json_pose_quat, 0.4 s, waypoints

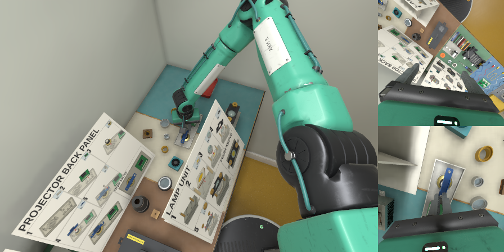R 302 -608 39, 0 0 -100, 100 2 0, 8. L 551 -81 473, 0 0 -100, 0 100 0, 110. Base. Camera 286 -143 853, 1 -50 -86, -99 8 -6
{"right": {"position": [0.302, -0.608, 0.039], "rotation": [0.002, -0.700, -0.714, 0.001], "gripper": 0.008}, "left": {"position": [0.551, -0.081, 0.473], "rotation": [0.001, 0.000, -1.000, -0.001], "gripper": 0.110}, "base": [0.000, 0.000, 0.000]}

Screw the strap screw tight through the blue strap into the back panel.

{"right": {"position": [0.302, -0.608, 0.036], "rotation": [0.003, -0.935, -0.354, 0.004], "gripper": 0.000}, "left": {"position": [0.550, -0.082, 0.474], "rotation": [0.000, 0.000, -1.000, -0.001]}}
